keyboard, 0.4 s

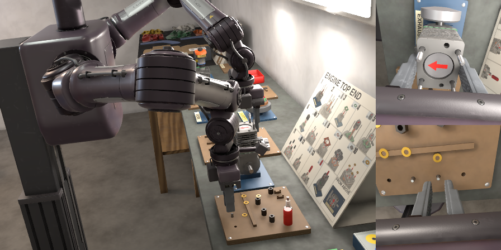R 41 587 903, 1 100 0, 9 0 -100, 18. L 112 484 1123, 0 100 0, 100 0 9, 57. Base. Camera 630, -4 38 93, 99 11 0

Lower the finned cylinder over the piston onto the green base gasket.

L> z12
